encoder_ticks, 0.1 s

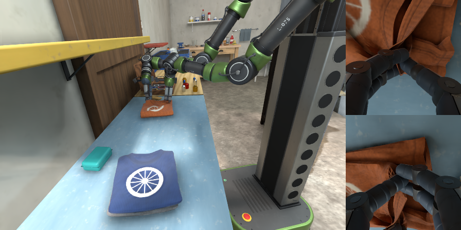R joints 25 26 71 57 -104 91, 599 -326 45, 3 28 -96, -25 -93 -28, 0, tips 0 -2 143, 12 0 144, -12 1 146. L joints -48 29 69 27 -65 124, 488 -276 45, 17 -4 -99, -11 -99 2, 0, tips 0 4 146, 12 -2 146, -12 -10 147. Torso joints 618. Base. Camera 596 661 389, -13 -89 -43, -98 17 -6
2334,2343,2853,2692,868,3086,0,0,-2,143,12,0,144,-12,1,146,1503,2381,2836,2352,1306,3456,0,0,4,146,12,-2,146,-12,-10,147,618,0,0,2048

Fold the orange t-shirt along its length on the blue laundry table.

2335,2344,2848,2691,870,3082,0,0,17,131,12,-13,137,-12,-16,136,1502,2382,2830,2353,1312,3453,0,0,-8,140,12,4,143,-12,1,143,618,0,0,2048
